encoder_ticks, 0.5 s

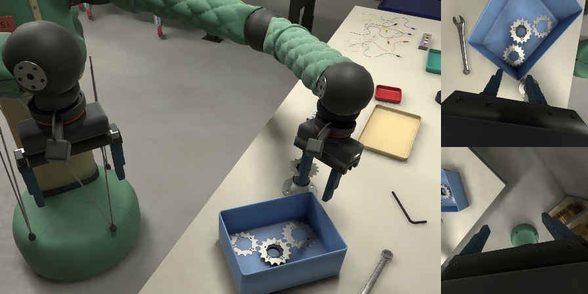R joints 100 22 -86 78 -83 99 -122, 887 -8 243, 0 0 -100, 0 -100 0, 110. L joints 79 42 -63 69 81 -100 -51, 971 394 122, 3 -14 -99, -97 -25 0, 48. Torso joints 586. Camera 1383 -39 690, -67 37 -64, 48 88 1
3187,2294,1065,2940,1107,3171,656,110,2943,2523,1336,2833,2966,914,1467,48,586

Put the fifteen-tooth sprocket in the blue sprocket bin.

3187,2293,1065,2940,1107,3171,657,110,2974,2454,1285,2752,2912,896,1245,36,586
